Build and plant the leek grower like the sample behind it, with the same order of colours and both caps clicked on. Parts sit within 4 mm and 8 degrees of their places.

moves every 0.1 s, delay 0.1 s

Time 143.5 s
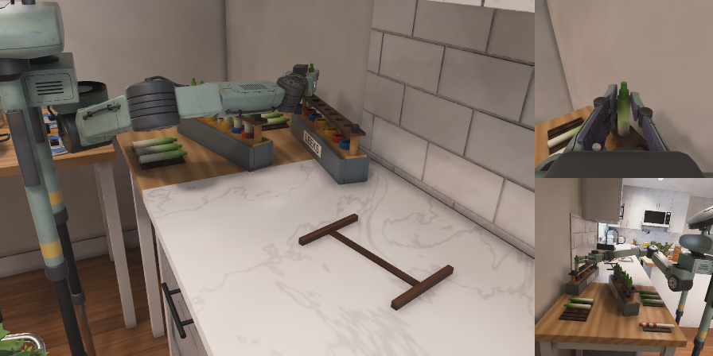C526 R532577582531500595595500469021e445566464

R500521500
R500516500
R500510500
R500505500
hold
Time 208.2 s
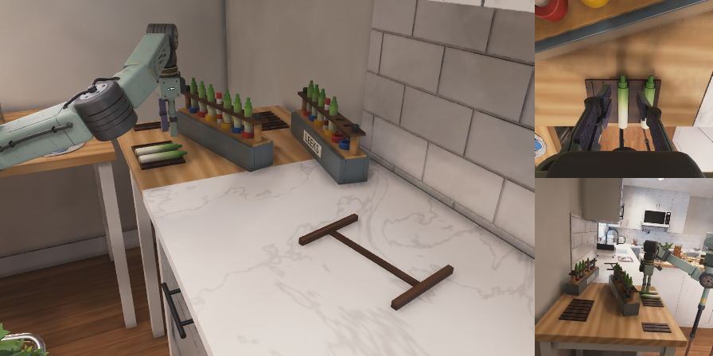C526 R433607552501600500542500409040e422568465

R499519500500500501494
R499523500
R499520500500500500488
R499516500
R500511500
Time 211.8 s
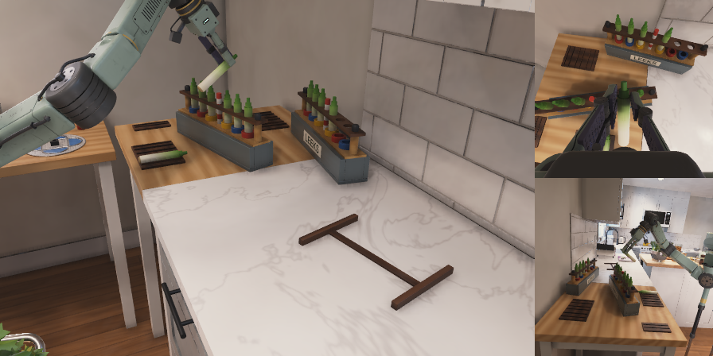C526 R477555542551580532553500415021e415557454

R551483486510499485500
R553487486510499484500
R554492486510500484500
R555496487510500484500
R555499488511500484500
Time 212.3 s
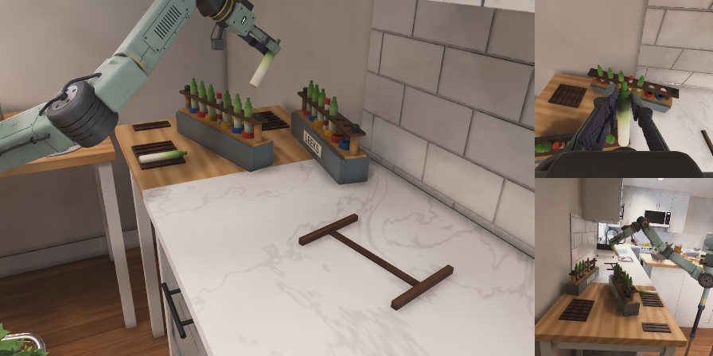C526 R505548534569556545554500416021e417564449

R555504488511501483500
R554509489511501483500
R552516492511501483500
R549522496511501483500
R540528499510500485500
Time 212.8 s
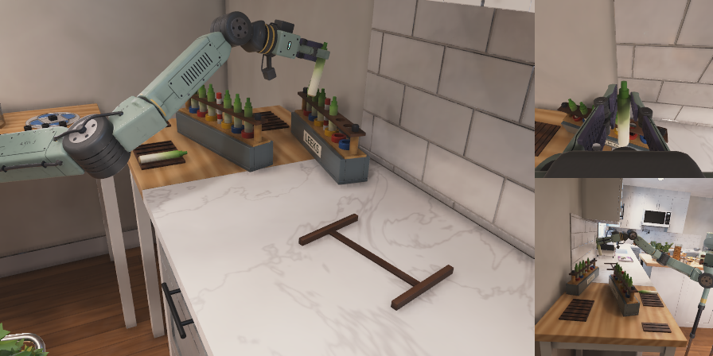C526 R534552528582524552553500415021e421580447

R529530501509500487500e505531502
R517526502507501489500e501523497
R508522503505501492500e499517495
R503513502503500496500e500508497
hold
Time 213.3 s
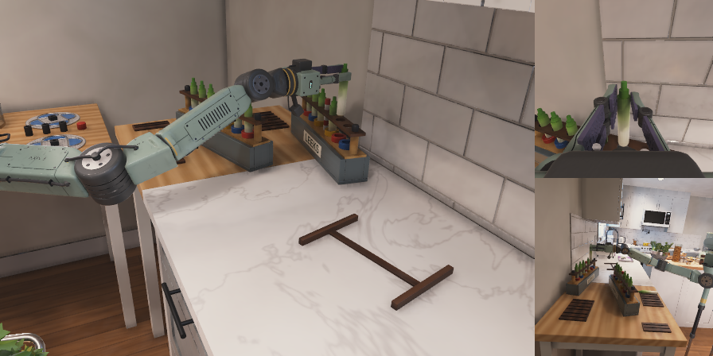C526 R545565529585501553553500415021e423594448

R499501500
R499501501
hold
hold
hold
R500502500
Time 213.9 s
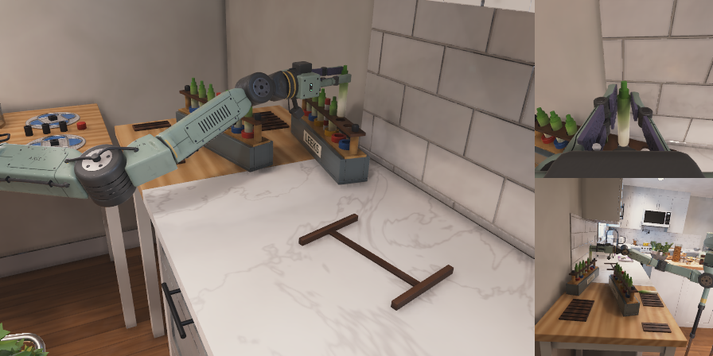C526 R545565529585500553553500415021e423595448

R499505501e499498497
R499508501e499498496
R500509500e499501497
R500514499
R500518499
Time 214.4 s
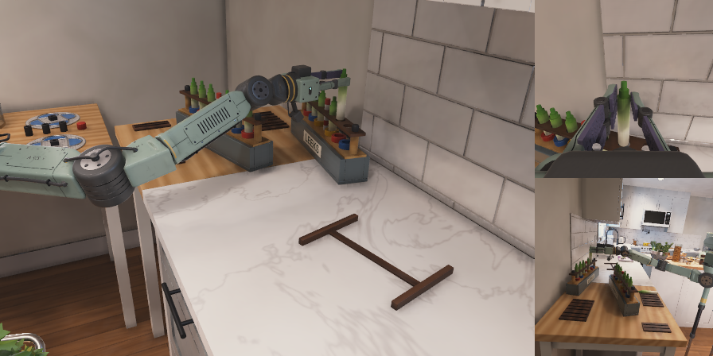C526 R545568529585500553553500415021e423595446

R500522500
R500524500
R500526500
R500524500
R500521500
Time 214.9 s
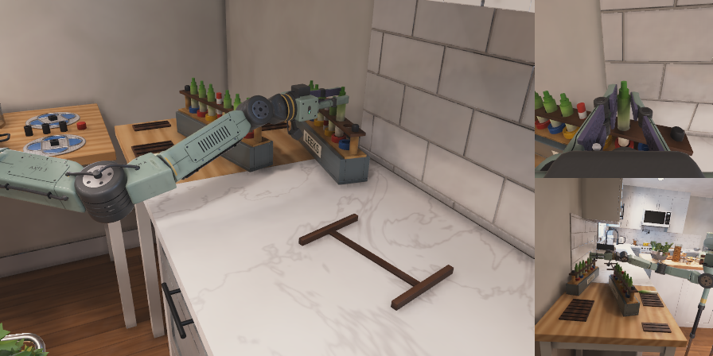C526 R545580529585500553553500415021e422603445

R500516500
R500510500
R500505501
hold
R500501500
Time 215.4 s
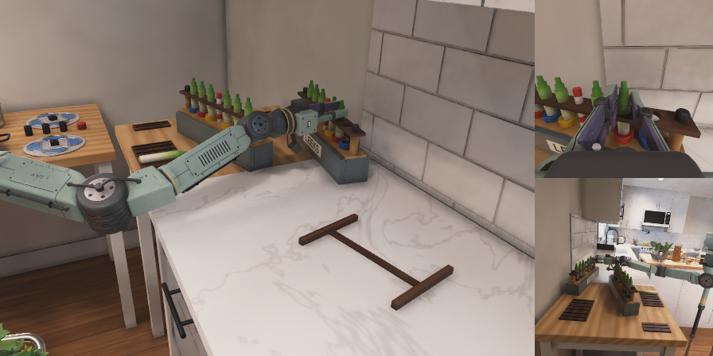C526 R545588529585500553553500415021e422609445

hold
hold
R500500500499500499510
R500499500
R500499500500500500500
hold
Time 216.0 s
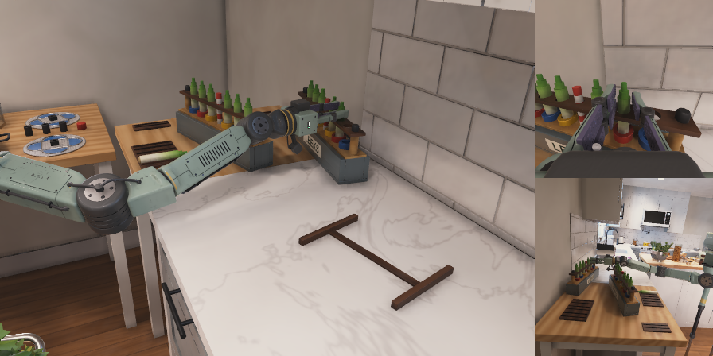C526 R545588529585500553553499415029e422609445

hold
hold
R490499494
R479495488500500501500
R469484485497501505500
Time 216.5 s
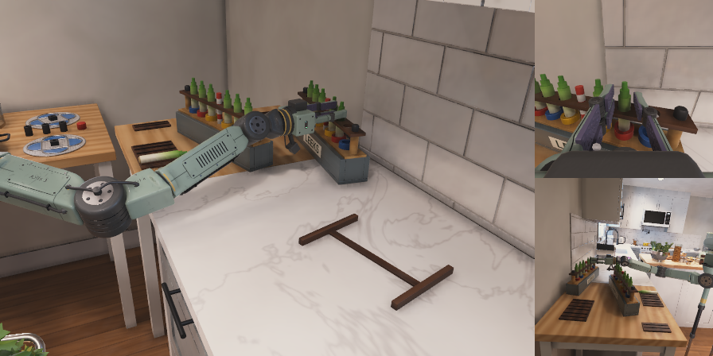C526 R542587527585500553553500415031e421610444

R462473489494501509509
R458467494492501513500e492458476
R457467499490501516500
R455471503490501518500
R451475506490501518500
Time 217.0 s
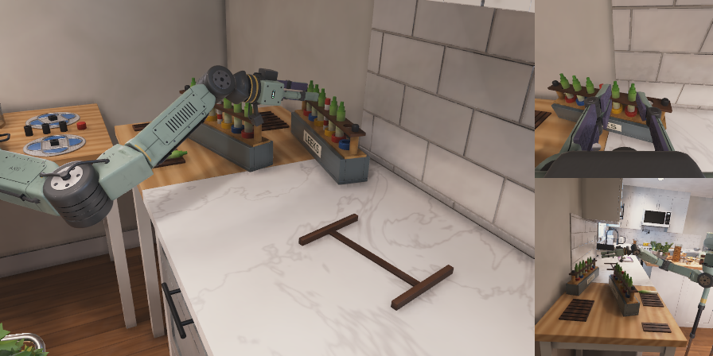C526 R522573523584524549551500414040e416596431

R450479507490501518500
R448483509489501518500
R447489510489502517500e495462511
R444492512490502518500
R445498512491501518500
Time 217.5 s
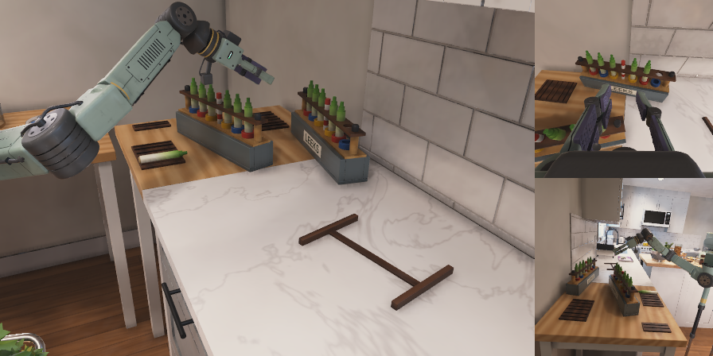C526 R494564527572557539548499412040e412572432

R445503512490501518500
R446510512490502518500e503484521
R447515512491502518500e509496523
R450522512491501519500e508498521
R452528511490501519500e507498520
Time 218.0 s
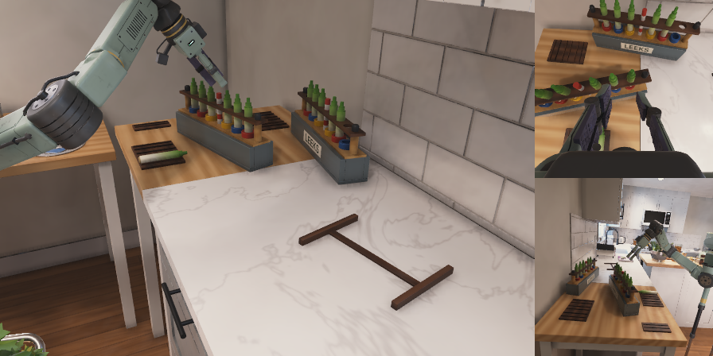C526 R466568534551582526546500411040e413562440

R457534510491502518500e505498516
R462540509491502518500e504499514
R468544508491501519500e507505515
R472547507491501519500
R479545505493502516500
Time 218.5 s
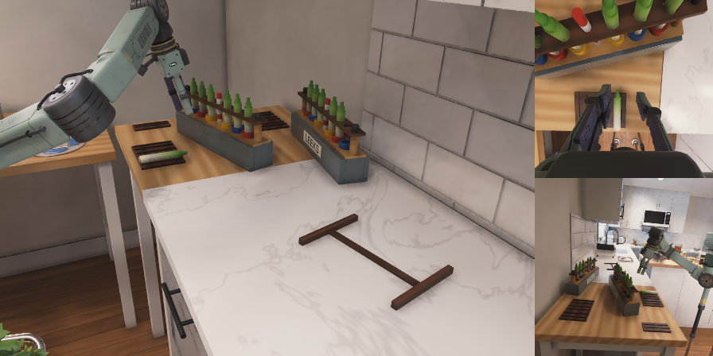C526 R445589538521597510543500410040e416562449

R485540503494501514500
R491532502495501512500
R495523501496501508500
R498513500498500504500
hold
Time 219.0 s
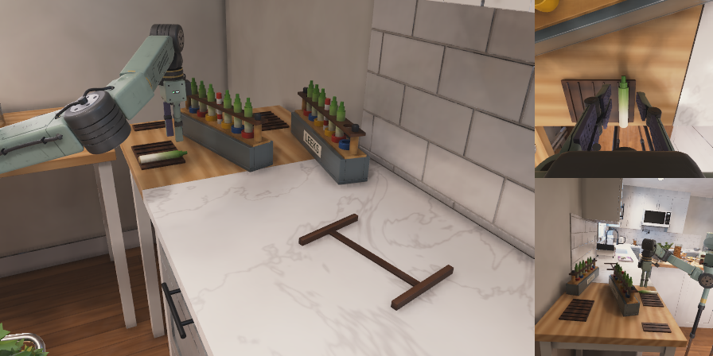C526 R439607540501600500541499409040e421570455

R500500500
hold
R500501500
R499509500
R498519500500500501494e500503495
R499522499e500504494
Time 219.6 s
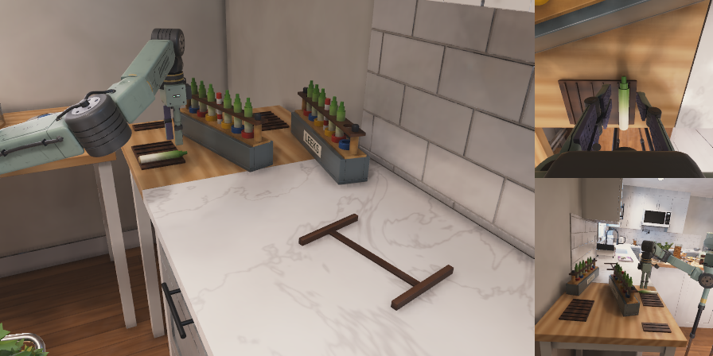C526 R439610540500600500542500409040e421571454

R500520499500500500489e501507495
R500516500e501507497
R500512500
R500506500
hold
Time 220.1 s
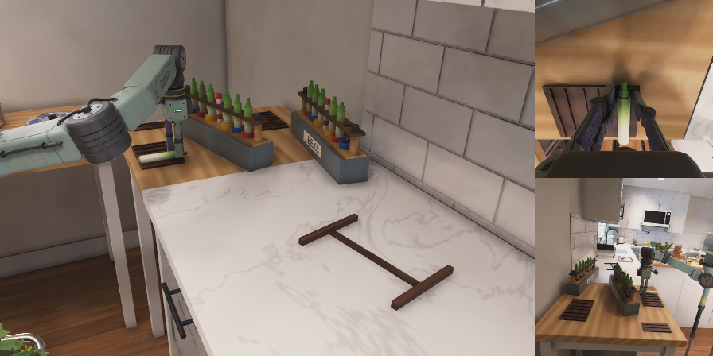C526 R439619539500600500542500409028e421574453

hold
R500500500500500500491
hold
hold
hold
hold
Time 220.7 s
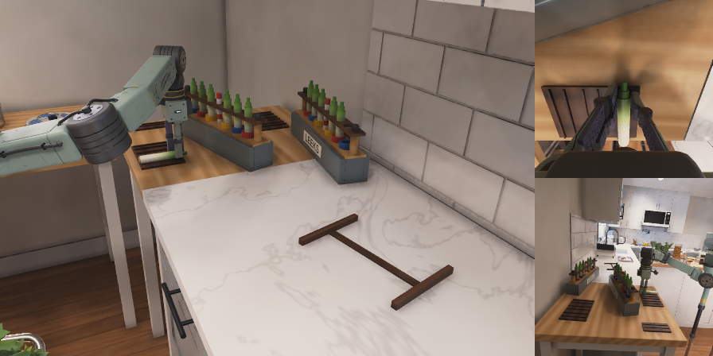C526 R439619539500600500541500409021e421575452

hold
R500492500
R500483500
R502471499501500497500
R505463498503500494500
R508459497505500490500
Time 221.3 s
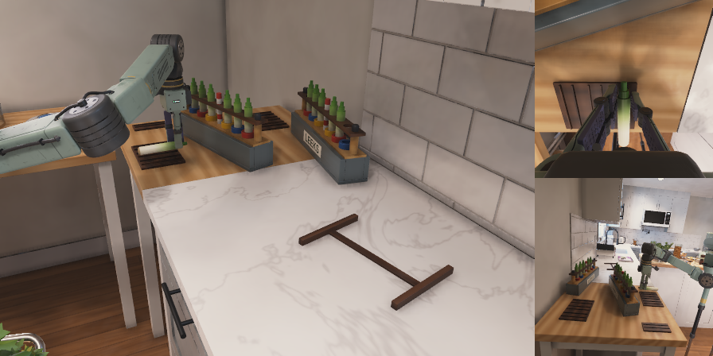C526 R439610539503600501542500409021e420571453

R511457497507501486500
R514459496507501483500
R517459495507500482500
R519460495508500483500
R521461494508500483500
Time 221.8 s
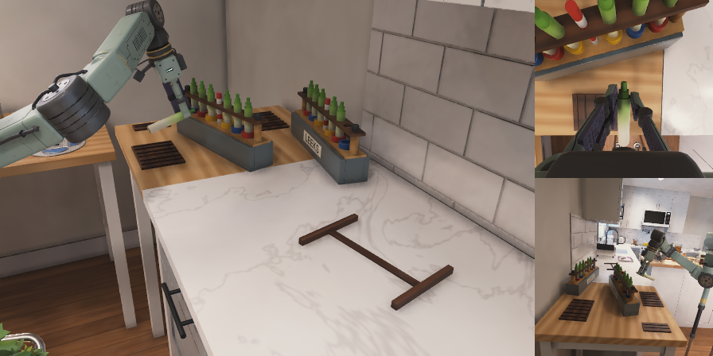C526 R447587537530594514541500409021e414561446

R523462494507500483500
R526463494507500483500e499506489
R530465493508500483500e502513490
R534469492508500483500e499510487
R537473491508500482500e497508486
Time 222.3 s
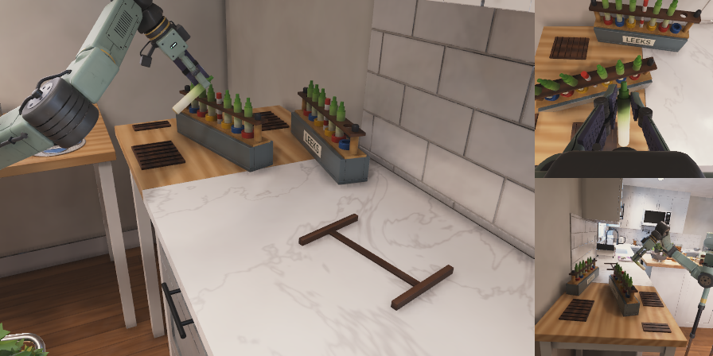C526 R461567534558577526541500409021e411561439

R539477491508500482500
R542483491508499483500
R544488491508499483500
R546492490508499482500
R546496491508499482500
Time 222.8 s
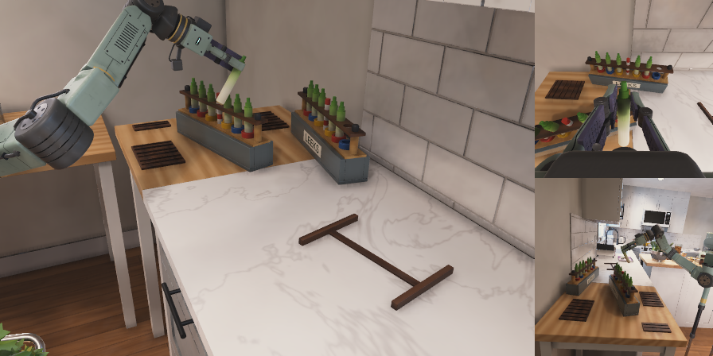C526 R483557529578551536542500409021e411567431

R547500491508499483500e501527487
R548503490509499482500
R548506491509499482500
R547509492508499483500
R548510492508499485500
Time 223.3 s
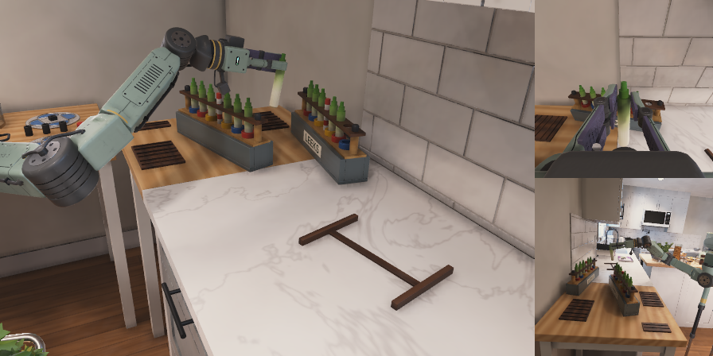C526 R509557524588518543544500410021e413583427

R549511492507499487500
R551513492504499492500
R550513493
R548511493
R541509494
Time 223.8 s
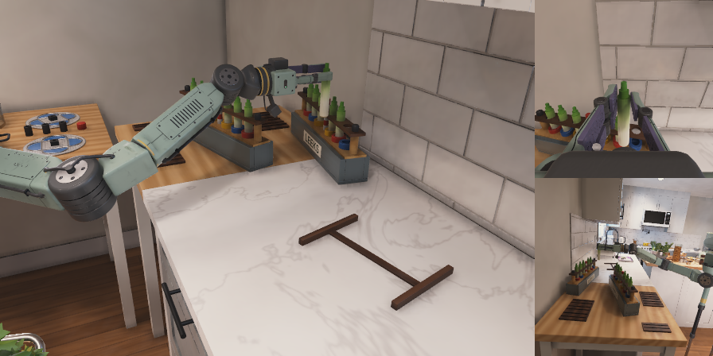C526 R535562519589501545545500411021e418594433

R533507496
R524505498
R513502499
hold
hold
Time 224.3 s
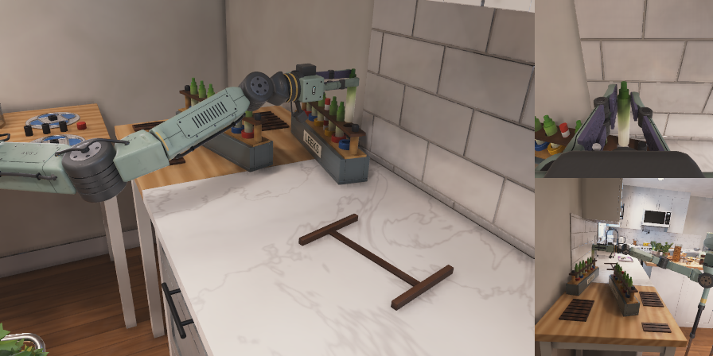C526 R548564517589501545545500411021e421589442

hold
hold
R500504501
R500507501
R500509501
R500509500
